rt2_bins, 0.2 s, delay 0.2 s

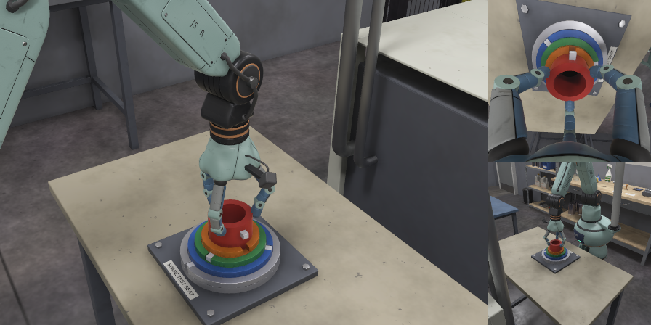R 375 210 964, -1 0 -100, -99 11 1, 68, tips 0 -41 146, 36 21 146, -36 21 146. Camera 202 -489 1539, 23 80 -55, 96 -27 0

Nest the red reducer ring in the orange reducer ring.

0 128 128 124 128 128 128 161 128 128 128 128 128 128 128 128 128
